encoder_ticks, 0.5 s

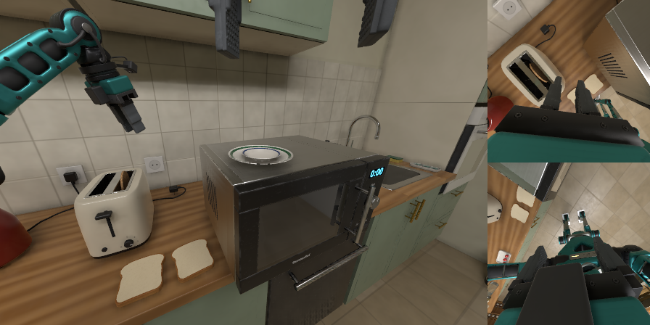R joints 164 -5 -115 58 -13 110 -120, 279 49 489, 0 0 -100, 0 -100 0, 94. L joints 127 66 -85 73 -89 112 4, 453 477 376, 34 -1 -94, -7 -100 -1, 29. Torso joints 223. Camera 127 32 438, 88 32 -34, 34 -94 0
3916,1992,740,2710,1899,3300,683,94,3491,2800,1083,2882,1039,3319,2094,29,223

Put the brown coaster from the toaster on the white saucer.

3915,1991,740,2709,1899,3300,683,94,3476,2824,1055,2851,924,3330,2346,29,222
